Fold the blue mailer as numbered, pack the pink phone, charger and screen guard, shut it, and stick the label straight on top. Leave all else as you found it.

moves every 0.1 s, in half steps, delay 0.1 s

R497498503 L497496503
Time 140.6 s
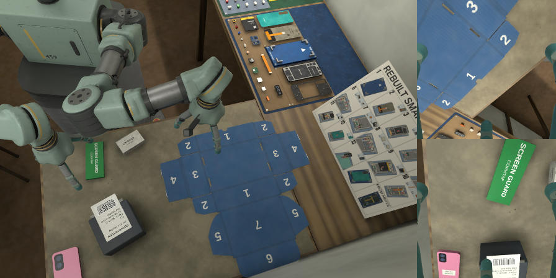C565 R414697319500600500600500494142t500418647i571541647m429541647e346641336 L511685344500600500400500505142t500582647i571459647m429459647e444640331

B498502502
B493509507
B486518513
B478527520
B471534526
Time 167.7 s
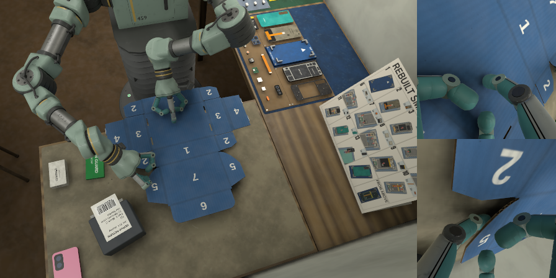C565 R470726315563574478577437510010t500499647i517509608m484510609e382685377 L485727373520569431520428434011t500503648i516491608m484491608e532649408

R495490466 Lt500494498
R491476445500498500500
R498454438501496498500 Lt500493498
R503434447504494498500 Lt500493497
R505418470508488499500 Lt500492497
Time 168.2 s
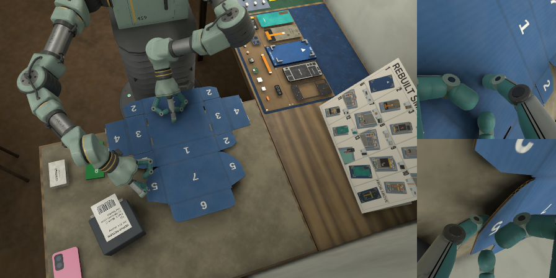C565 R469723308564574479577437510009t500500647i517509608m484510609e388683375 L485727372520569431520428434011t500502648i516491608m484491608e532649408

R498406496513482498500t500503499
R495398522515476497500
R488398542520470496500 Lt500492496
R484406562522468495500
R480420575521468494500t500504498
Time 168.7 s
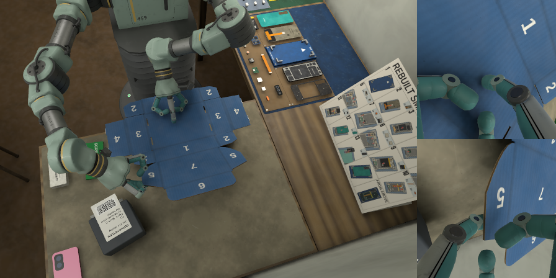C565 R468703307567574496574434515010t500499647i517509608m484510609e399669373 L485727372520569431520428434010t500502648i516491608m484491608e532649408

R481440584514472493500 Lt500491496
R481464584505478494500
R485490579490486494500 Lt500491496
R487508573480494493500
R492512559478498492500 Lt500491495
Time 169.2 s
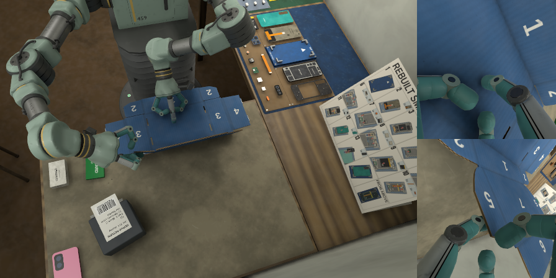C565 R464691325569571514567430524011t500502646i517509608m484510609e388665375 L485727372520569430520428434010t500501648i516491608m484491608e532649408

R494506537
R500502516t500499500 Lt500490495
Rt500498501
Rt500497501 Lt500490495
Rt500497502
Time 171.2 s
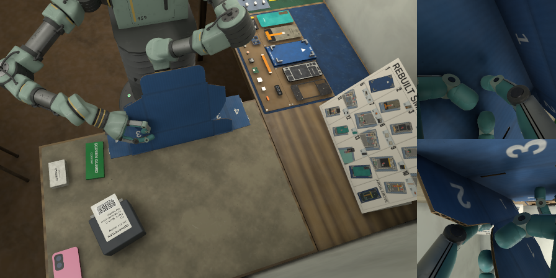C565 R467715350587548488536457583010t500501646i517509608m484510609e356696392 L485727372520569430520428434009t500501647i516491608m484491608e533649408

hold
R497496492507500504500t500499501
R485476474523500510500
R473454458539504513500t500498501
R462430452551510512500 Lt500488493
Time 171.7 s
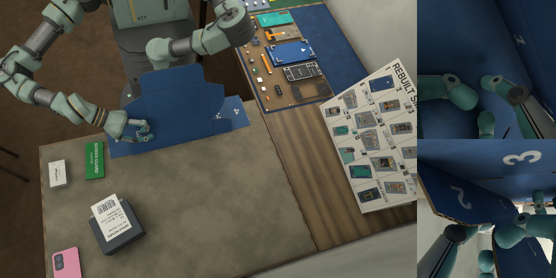C565 R466715349586549488536456582009t500500647i517509608m484510609e356695392 L485727372520569430520428434009t500500647i516491608m484491608e533649408

R462420452555518513500
R472418450554522517500t500502499
R486426446553524524500
R498436441552524526500t500503499
R504452437545520525500
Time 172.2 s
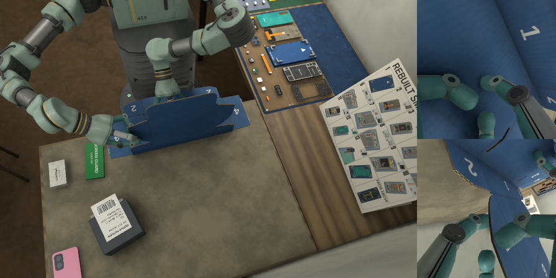C565 R459700338579561500551433554010t500498647i517509608m484510609e363681385 L485727372520569430520427434009t500500647i516491608m484491608e533649408

R502476433534514519500t500502499
R493502428519508511500
R485522422509506505500
R470528427t500499500 Lt500488493
R447520442
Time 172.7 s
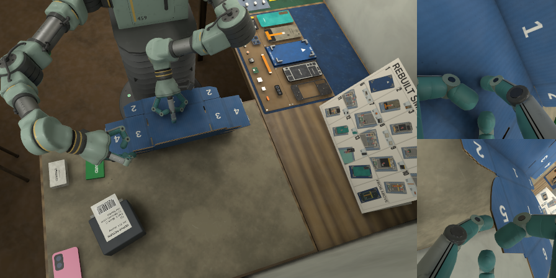C565 R457697321572569508564430531010t500501646i517509608m484510609e383670376 L485727372520569430520427434009t500500647i516491608m484491608e533649408

R440508462
R457502482
hold
hold
hold
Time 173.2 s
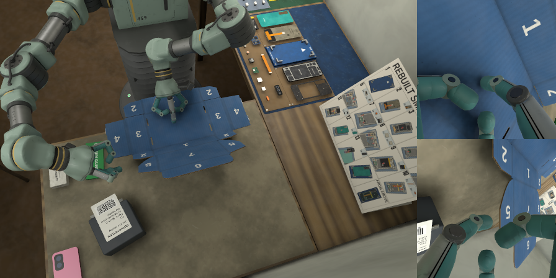C565 R448699315572569508564430531009t500500646i517509608m484510609e383669376 L485727372520569430520427434009t500500647i516491608m484491608e533649408

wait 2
R503500500
R504500498
R507500498
R506500500
hold
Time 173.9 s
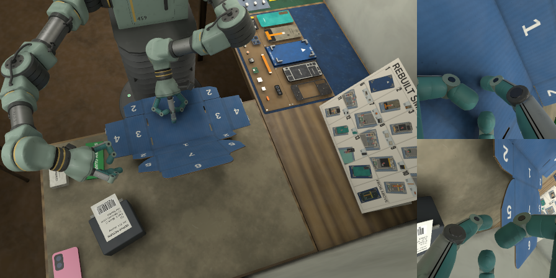C565 R449699314572569508564430531009t500500646i517509608m484510609e384669376 L485727372520569430520427434009t500500647i516491608m484491608e533649408

hold
R488498524480468512500 L503508503
R475496545458438522500 L503494503507502501500
R464494564441414529500 L506484502508512499500
R462492573436406529500 L510474506508524499500
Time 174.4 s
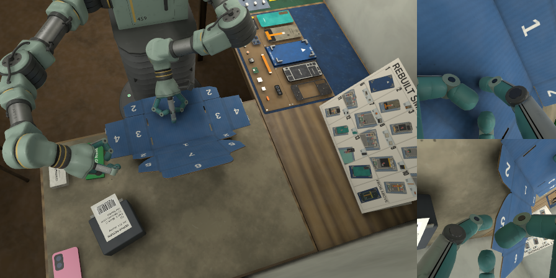C565 R446700318564576512560442555009t500500646i517509608m484510609e383667376 L486726371520570432519429433011t500496645i516491608m484491608e533649408

R461492577434402531500 L519470508510540498500t500494496
R462492578434402531500 L525470505511552496500t500507504
R465494578436402532500 L527478502511558496500t500510506
R467498579437402530500 L528482501514562496500t500510506e605500556
R475502581443398527500 L526486501514562496500t500506503e594498556
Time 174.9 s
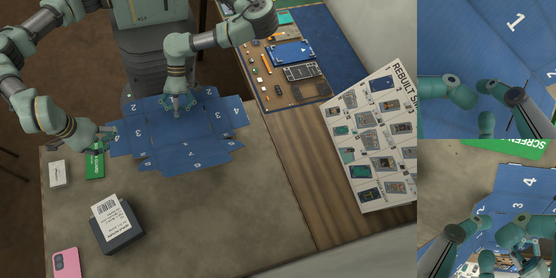C565 R437699334535593505506492600009t500500646i517509608m484510609e370659382 L489721372499575434493435425012t500496645i516491608m484491608e550646415

R486506588449394522500 L527486499514562496500e583494557
R503510595460388519500 L524488500512560495500
R514514601469386518500 L525488498511560496500
R521518602474384518500 L524490500510562495500
R522518603474384518500 L523492498510562495500
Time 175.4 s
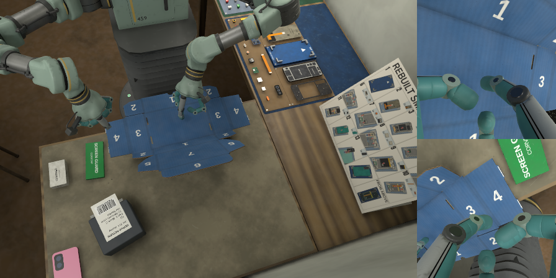C565 R436702356520598494423519561009t500500646i517509608m484510609e360654388 L495719372472583451452444432009t500500646i516491608m484491608e570644429

R524518602476382516500 L520492498505562494500
R522520603476382519500 L518492497504562493500
R524520602476382519500 L517496499501562493500
R531522600476384519500e534474487 L515498497498562493500
R544526593479384519500 L514500499495562490500
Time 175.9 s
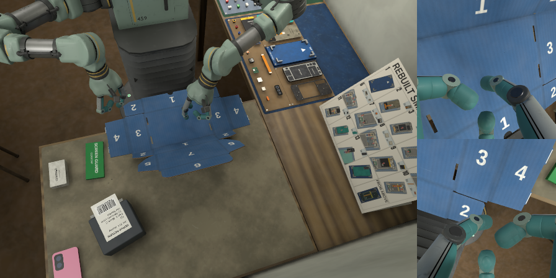C565 R440706376513599490402511482009t500500646i517509608m484510609e362651388 L498718371459586468426449457009t500500647i516491608m484491608e573643432

R559532585479384522500 L513500498492562491500
R574538579479384524500 L513504498491562489500
R580542576481384526500 L513506498489562491500
R584542574481384526500 L510508498487562491500
R582544573481386526500 L510508498487562491500
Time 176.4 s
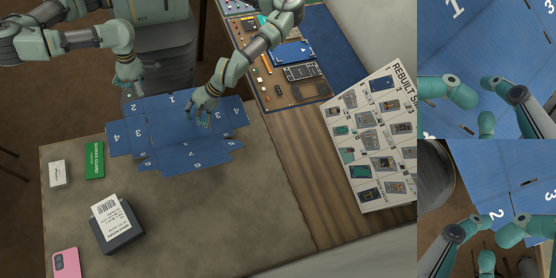C565 R455715394507598483454488412009t500500646i517509608m484510609e383644381 L501720370454587484412453499009t500500647i516491608m484491608e574650431

R579546570481392523500 L507512498487560491500
R573554562483404520500 L507516498487554491500
R557562541488434514500 L504520498490542494500
R540566515495466506500 L501520498493526496500
R524550487499488502500 L500518500
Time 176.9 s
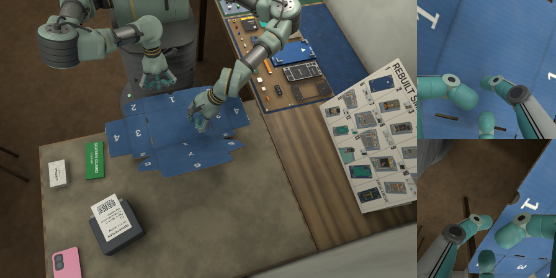C565 R471727406506597475525474407009t500500646i517509608m484510609e417642378 L503723370454589494417460538009t500500647i516491608m484491608e572654427

R516530469 L497518500498504499500
R513510461 L497518500
R510502464 L497516503
R507498477 L499516502
R502498488 Le494508492
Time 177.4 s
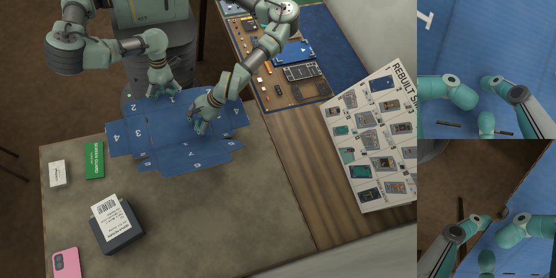C565 R475733400507597475528474407009t500500646i517509608m484510609e419647377 L503726370454589494418461541009t500499646i516491608m484491608e572656427

Lt500501501
hold
Rt500501500
Lt500500502
hold
R497498500
Lt500501501
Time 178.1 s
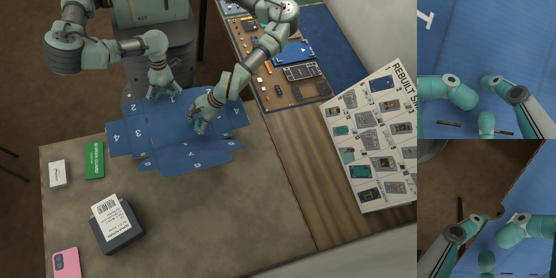C565 R475733399507597475527474407009t500500647i517509608m484510609e418647377 L503726370454589494418460541009t500499647i516491608m484491608e572656427

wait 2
R497474500
R498452499 Lt500501501
R501434493
R504434483
R509436468t500503498
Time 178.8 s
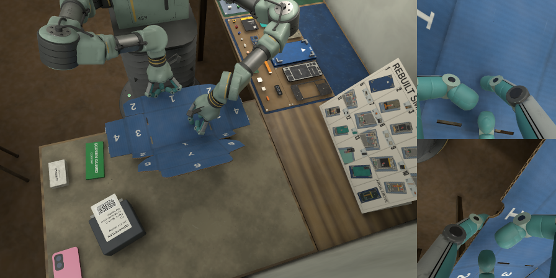C565 R475727398507597475527474407010t500498648i517509608m484510609e416643378 L503726369454589494418460541009t500500647i516491608m484491608e572656427

R511444457t500504498 Lt500502501
R514454446t500506497
R518466439t500508496
R520482436t500510495
R519494437t500511494
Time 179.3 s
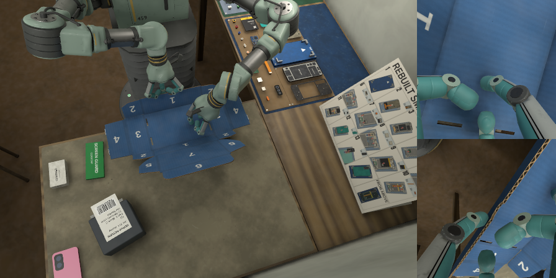C565 R477716389507597476527475407013t500494650i517509608m484510609e411636380 L503726369454589494418461541009t500500646i516491608m484491608e572656426

R516504448t500511494
R512508458t500511494
R508508475t500510494
L499516507
Rt500507496
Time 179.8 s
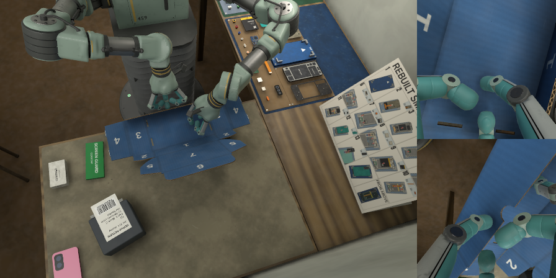C565 R480716379507597476527475407010t500501646i517509608m484510609e411638379 L503726369454589494418461541009t500499646i516491608m484491608e572656426

R499500502t500505497
R492496522t500504498 Lt500503502
R485492545t500502499
R478498568t500501500 Lt500503503
R475510579
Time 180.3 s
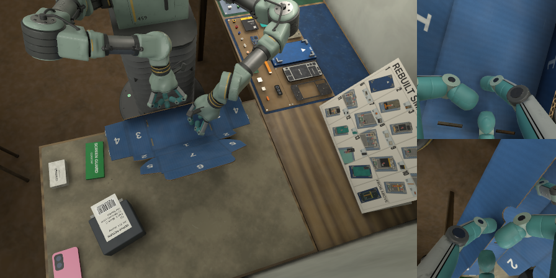C565 R480715382507597475527474407013t500506643i517509608m484510609e411637380 L503726369454589494418461542009t500500646i516491608m484491608e572656427

R467514572t500498501
R463510558t500498501
R472502536t500495502
Rt500495502
Rt500496502
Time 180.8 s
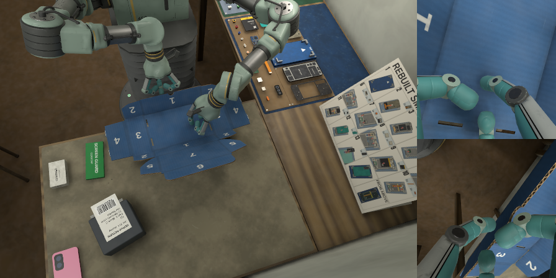C565 R473717396507597475527474407012t500504645i517509608m484510609e411636380 L503726369454589494418461542009t500499647i516491608m484491608e572656427

Lt500504502
hold
R496496499501506498500
R481484494508536491500
R462468489516572482500 Lt500504502
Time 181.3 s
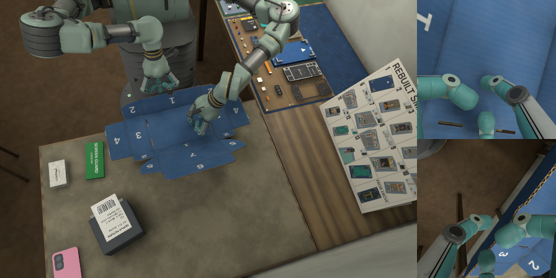C565 R472717396507597476525475407009t500500647i517509608m484510609e410636380 L503726369454589494418461542009t500500647i516491608m484491608e572656427

R449458486521598476500
R443454483525608474500
R443452483525610474500
R445452482525612474500
R444456479526612475500
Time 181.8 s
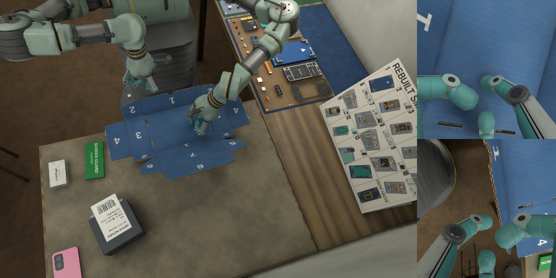C565 R462708393511598486450493414009t500500647i517509608m484510609e392639380 L503726369454589494418461541009t500500646i516491608m484491608e572656427

R444462473528612477500 Lt500504502
R445470463529610478500
R445478453533610480500
R447488439536610483500
R446494430538610483500 Lt500504503
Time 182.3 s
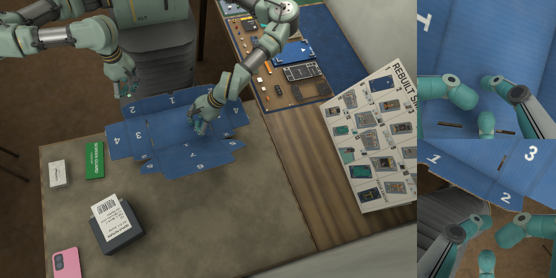C565 R450701385520598495403519483009t500500647i517509608m484510609e370646385 L503726369454589494418461541009t500500646i516491608m484491608e572656427

R447500426540608484500
R447502426540608484500
R447502426540608484500
R449502425540608484500e458528525
R454506421541608485500e469528518
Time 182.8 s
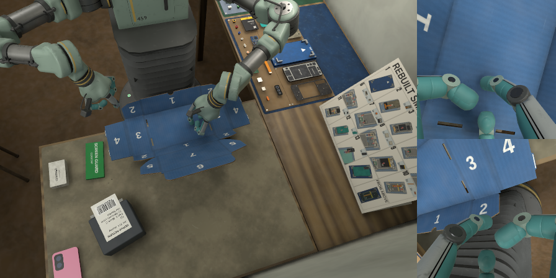C565 R438701369533594504428522566009t500500647i517509608m484510609e355657391 L503726369454589494418461541009t500500646i516491608m484491608e572656427

R464512419544606485500e482530508
R490524413550602485500e508538488
R515538405555598481500e529542472 Lt500505504
R543552397559594480500
R555560392564594478500
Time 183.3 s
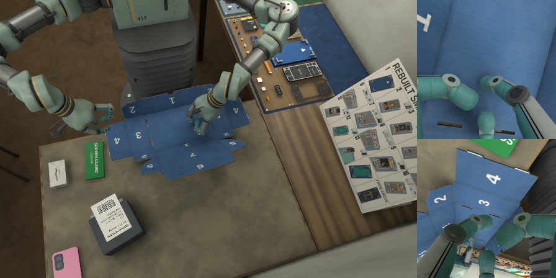C565 R435706349548587507500492600009t500500647i517509608m484510609e353664391 L503726369454589494418461541010t500499646i516491608m484491608e572656427

R564566391565592476500 Lt500506503
R563564396562590477500
R556558406555580479500
R552546426544566482500
R559532468528542489500
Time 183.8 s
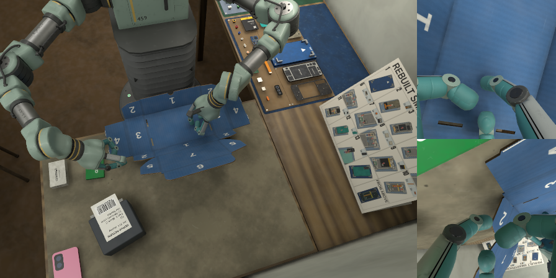C565 R448720326567574506553446565009t500500647i517509608m484510609e368677382 L503726369454589494418461541009t500500647i516491608m484491608e572656427

R567518507512520495500 Lt500506503
R551498536
R525480545
R503460555
R499448565
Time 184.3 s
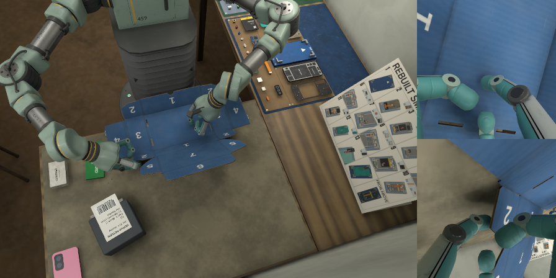C565 R458721328571571504559439553009t500500647i517509608m484510609e372681380 L503726369454589494418461541009t500500647i516491608m484491608e572656427

R518446571
R542450570
R568466558t500502499
R583484545
R588506523t500503499
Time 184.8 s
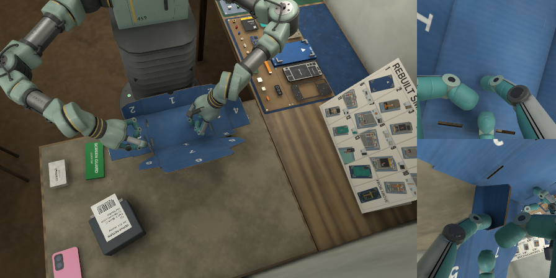C565 R465712342571571503559439553010t500498647i517509608m484510609e366677382 L503726369455589494418461541009t500500646i516491608m484491608e572656427

R585520505
R567528489t500502499
R547526485
R523518488 Lt500505504
R505506497
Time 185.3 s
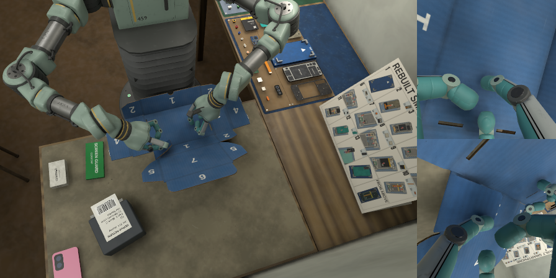C565 R481716342571571504559439553010t500502646i517509608m484510609e379679377 L503726369454589494418461541009t500500646i516491608m484491608e572656427

R479486509t500499501
R455470519t500498501 Lt500505503
R429464516
R414470505t500498501
R403482488
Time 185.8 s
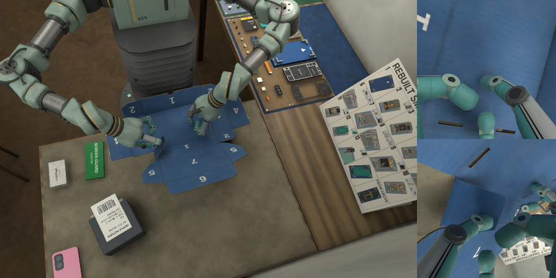C565 R473713344571571503559439553009t500501646i517509608m484510609e374678379 L503726369454589494418461541009t500500647i516491608m484491608e572656427

R403492475
R432498478
R465500489
hold
hold
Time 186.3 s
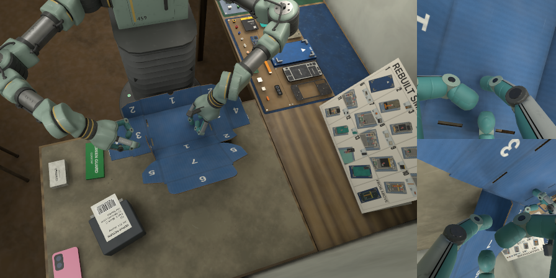C565 R457711340571571504559439553009t500500647i517509608m484510609e363677384 L503726369454589494418461541009t500499647i516491608m484491608e572656427

Lt500506502
hold
hold
R503498503
hold
R503498503
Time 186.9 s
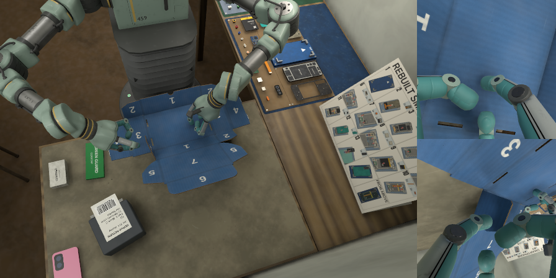C565 R457711340571571504559439553009t500500647i517509608m484510609e363677384 L503726369454589494418461541009t500500646i516491608m484491608e572656427

R503498503
Lt500504503
hold
hold
R476504516516506503500
R450510531532510506500e474494515
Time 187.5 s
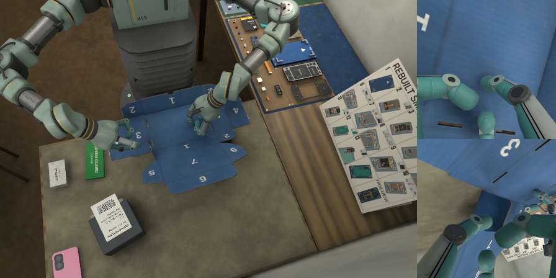C565 R458711340571571504559439553009t500500647i517509608m484510609e363677384 L503726369454589494418461541009t500500646i516491608m484491608e572656427

R419518552548516509500 Lt500504503
R409520570552516510500
R415520596543512508500
R431518615527506505500 Lt500504503
R449516627
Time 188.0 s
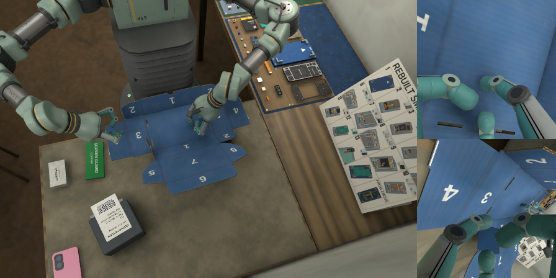C565 R440716355568571520567430524009t500500647i517509608m484510609e352677391 L503726369454589494418461541009t500500646i516491608m484491608e572656427

R459514628504500501500
R468512617
R481508597
R516508564
R551508536
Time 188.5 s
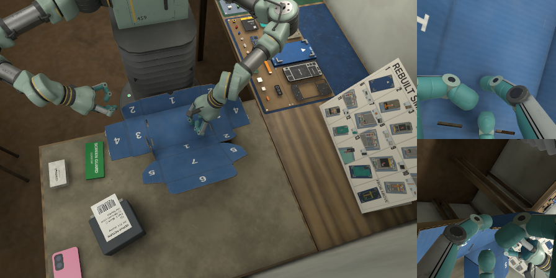C565 R433719380567571521567429522009t500500647i517509608m484510609e336678407 L503726369454589494418461541009t500499646i516491608m484491608e572656427

R561502502
R549490476 Lt500505504
R537474450e542488454
R542464439e547488451
R558462444e563488441 Lt500505503
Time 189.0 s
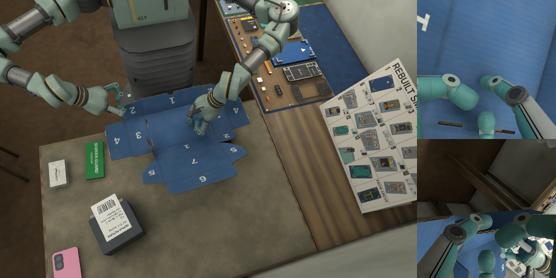C565 R443718377567571522567429522009t500500647i517509608m484510609e342678401 L503726369454589494418461541010t500499647i516491608m484491608e572656427

R579466460t500501499e570490439 Lt500506503
R590478487
R593488511
R581500538t500502499 Lt500506503
R568512556t500502499
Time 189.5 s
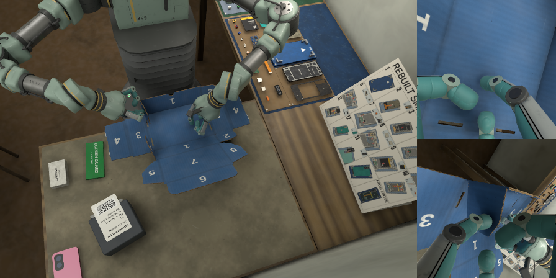C565 R460713372567571522567430522010t500499647i517509608m484510609e356676389 L503726369454589494418461541009t500500647i516491608m484491608e572656427

R546518557
R527518549
R512510532
R502504513
R490490481
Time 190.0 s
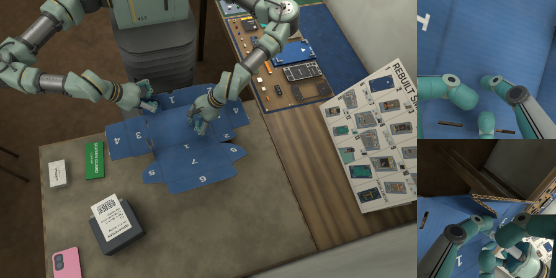C565 R468716382567571522567429522010t500501646i517509608m484510609e361678386 L503726369454589494418461541009t500500647i516491608m484491608e572656427

R475480455
R454476440t500499501 Lt500506502
R436480443
R414488453
R406494465
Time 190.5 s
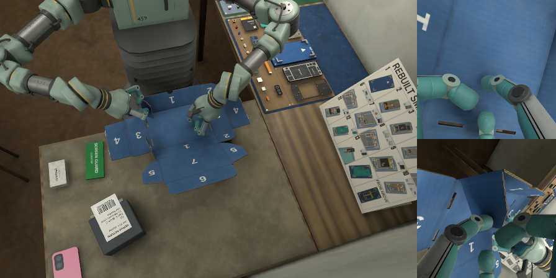C565 R460713372567571522567429522009t500500647i517509608m484510609e357677388 L503726369454589494418461541009t500501646i516491608m484491608e572656427

R429498479 Lt500504503
R464498493
Lt500504503
hold
hold
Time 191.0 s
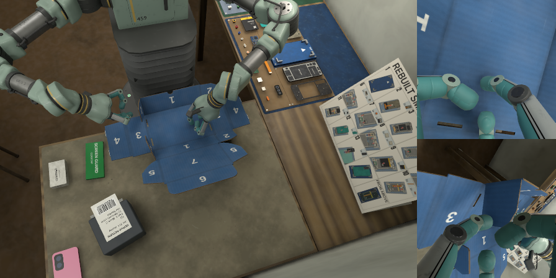C565 R448712368567571522567429522009t500500647i517509608m484510609e350676393 L503726369454589494418461541009t500500646i516491608m484491608e572656427

R502498501
R497498500500502500500 Lt500504503
R471500497502506501500
R440504491502510504500
R404508486503512505500
R384510482505514507500
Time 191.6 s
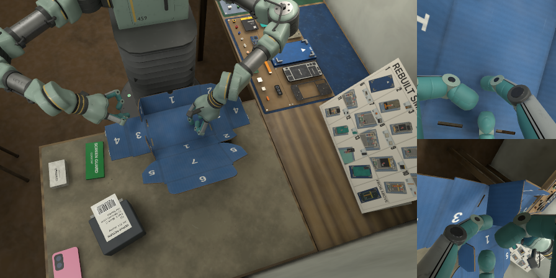C565 R444713367567571520568430519009t500500647i517509608m484510609e347676396 L503726369454589494418461541009t500500646i516491608m484491608e572656427

R379510481505516507500 Lt500504503
R389514482505516507500
R418526488503512505500
R450544491503508505500
R480568496
